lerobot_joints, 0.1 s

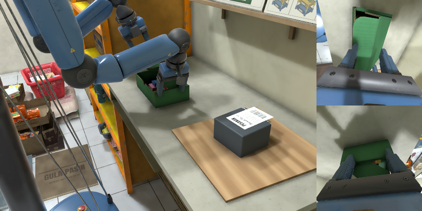R joints 1 4 96 23 -97 -78, 472 -139 943, 6 38 -92, -99 16 0, 80. L joints -32 4 119 -7 -103 -71, 450 18 1057, 34 -7 -94, 93 -15 34, 56. Torso joints 823. Base. Camera -17 -949 1401, 41 77 -48, 86 -50 -6
{"right_j1.pos": 1.2, "right_j2.pos": 4.0, "right_j3.pos": 96.3, "right_j4.pos": 22.5, "right_j5.pos": -96.7, "right_j6.pos": -78.4, "right_grip.pos": 85, "left_j1.pos": -31.6, "left_j2.pos": 3.8, "left_j3.pos": 118.6, "left_j4.pos": -7.0, "left_j5.pos": -103.4, "left_j6.pos": -70.7, "left_grip.pos": 59, "t1.pos": 822.6, "forward.pos": 0.0, "left.pos": 0.0, "turn_left.pos": 0.0}

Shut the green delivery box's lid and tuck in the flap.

{"right_j1.pos": 0.7, "right_j2.pos": 3.9, "right_j3.pos": 94.9, "right_j4.pos": 21.5, "right_j5.pos": -95.0, "right_j6.pos": -78.6, "right_grip.pos": 85, "left_j1.pos": -31.4, "left_j2.pos": 4.1, "left_j3.pos": 118.1, "left_j4.pos": -6.9, "left_j5.pos": -103.4, "left_j6.pos": -70.8, "left_grip.pos": 59, "t1.pos": 821.4, "forward.pos": 0.0, "left.pos": 0.0, "turn_left.pos": 0.0}
